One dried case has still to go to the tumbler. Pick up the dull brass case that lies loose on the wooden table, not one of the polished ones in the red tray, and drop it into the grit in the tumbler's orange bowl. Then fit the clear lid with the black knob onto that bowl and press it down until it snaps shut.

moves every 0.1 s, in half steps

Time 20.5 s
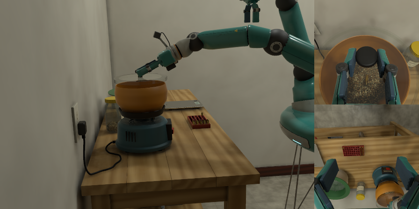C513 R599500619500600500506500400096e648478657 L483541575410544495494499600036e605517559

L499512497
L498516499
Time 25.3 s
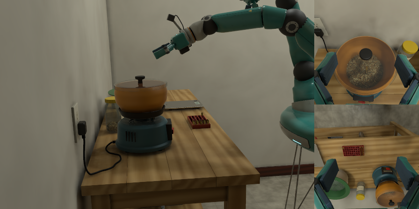C513 R599500619500600500506500400096e648478657 L497526576410544495495500600096e617501554

hold
hold
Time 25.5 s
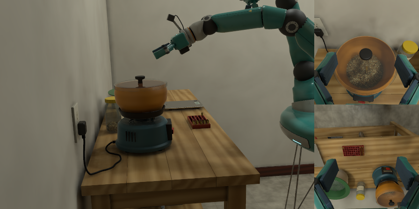C513 R599500619500600500506500400096e648478657 L497526576410544495495500600096e617501554

done
